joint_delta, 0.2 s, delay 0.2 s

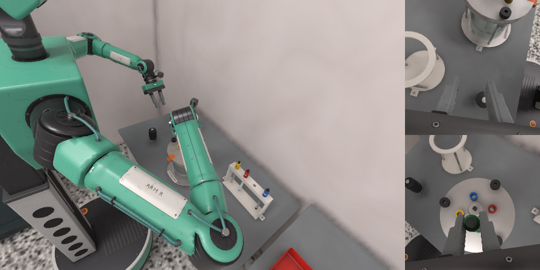R joints 64 59 -72 136 -119 64 28, 475 -142 334, 39 45 -80, 75 -66 0, 20. L joints 65 64 -79 123 -92 54 -25, 487 184 274, 12 -56 -82, -98 -21 -1, 36. Torso joints 735. Base. Camera 132 -666 895, 47 57 -67, 83 -54 12

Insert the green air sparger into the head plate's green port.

R434497454472404438499490 L501499501499502502499500 T498 B500500500
